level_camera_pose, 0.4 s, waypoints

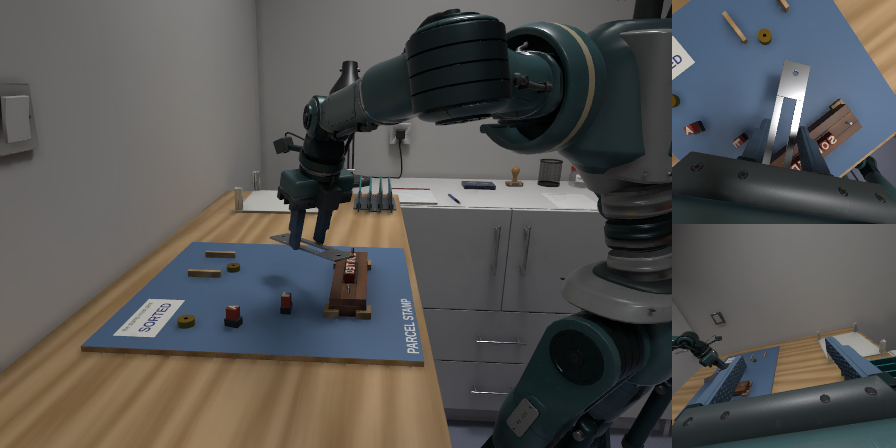R 294 45 1153, -100 7 -1, -1 4 100, 110. L -45 261 788, -17 96 24, 81 0 58, 37. Base. Camera 363, 0 29 96, 100 -1 0
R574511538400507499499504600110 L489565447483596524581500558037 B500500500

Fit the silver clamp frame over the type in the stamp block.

L500567448495594533598499518029
